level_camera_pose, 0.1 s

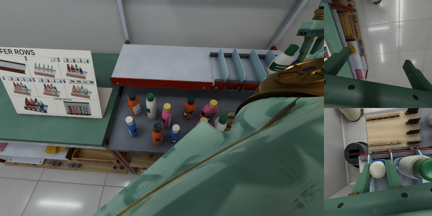R 542 348 457, 2 91 -42, -100 0 -6, 29. L -474 105 -103, -1 100 0, -40 0 -92, 110. Base. Head -41 56. Camera 1455, 0 83 55, 100 0 0
R636587364502591458400500494029 L381526224499600500460500408110 B500500500 E500500

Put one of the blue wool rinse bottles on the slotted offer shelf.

R636587364502591458400500494044
